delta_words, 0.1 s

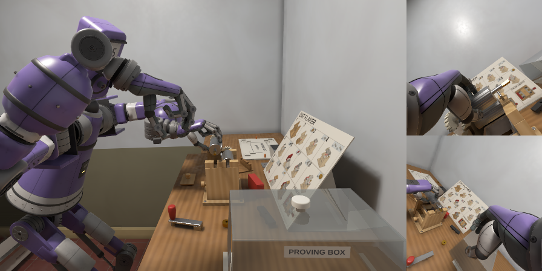R -73 119 541, 20 98 7, 92 -21 34, 38, tips 15 20 124, 24 73 125, 6 73 125, -10 41 66. L 25 246 825, 71 71 -2, -70 71 5, 34, tips 15 -21 124, 24 -70 125, 7 -70 125, -10 -43 56. Base. Camera 437, -1 25 97, 100 6 0

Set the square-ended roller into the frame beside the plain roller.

R away 1 open 1t500500500r500500499 L down 15 tipaway 0 close 15t503464487i498518494m499516494r500501501 B500500500
